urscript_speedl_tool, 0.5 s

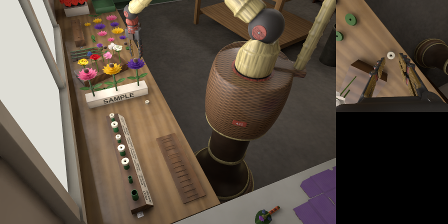R -207 858 1319, 1 100 -1, 96 -1 -30, 44. Base. Camera 1772, 0 73 68, 100 0 0

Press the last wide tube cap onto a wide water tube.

speedl(in_tool([0.003, -0.006, 0.069, 0.00, 0.00, 0.00]), a=5)
rq_move(178)
set_base([0.000, 0.000, 0.000])
